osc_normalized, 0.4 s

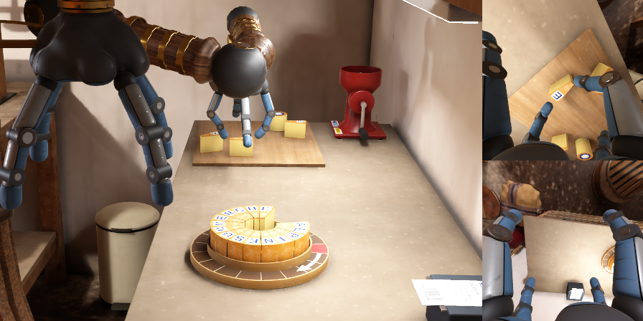R 757 -199 311, 0 0 -100, 0 100 0, 195, tips 0 -110 179, 109 0 179, 0 109 179, -109 0 179. L 256 672 74, 0 0 -100, -70 -72 0, 68, tips 0 44 179, 143 0 161, 0 -44 179, -143 0 160. Base. Camera 1370 -680 573, -60 73 -31, 77 64 1

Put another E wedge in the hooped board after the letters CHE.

[0.000, 0.000, 0.000, 0.000, 0.000, 0.000, -1.00, 0.000, 0.000, 0.000, 0.000, 0.000, 0.000, 0.000, 0.000, 0.000, 0.000, 0.000, 0.000, 0.005, -0.001, -0.088, 0.000, 0.000, 0.000, 0.30, 0.000, 0.000, 0.000, 0.000, 0.000, 0.000, 0.000, 0.000, 0.000, 0.000, 0.000, 0.000, 0.000, 0.000, 0.000]
